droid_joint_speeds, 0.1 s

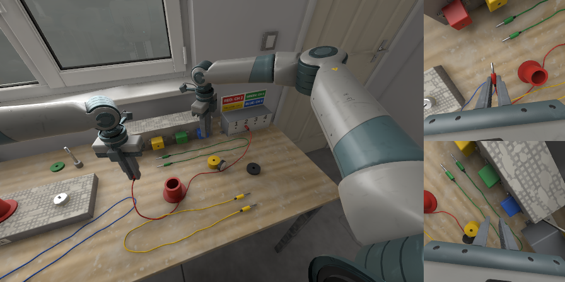R joints 99 31 -108 82 99 -79 4, 696 -204 102, 0 -1 -100, 70 -71 0, 24. L joints 96 29 -102 106 93 -80 59, 570 103 90, -1 0 -100, -30 -95 1, 12. Torso joints 641. Base. Camera 135 -28 592, 69 -25 -68, -34 -94 0

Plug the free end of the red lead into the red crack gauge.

[0.06, 0.01, 0.02, 0.00, 0.04, -0.06, -0.01, 0.81, -0.04, -0.15, -0.06, -0.69, 0.08, 0.05, -0.02, 1.00, -0.044, 0.000, 0.000, 0.00]
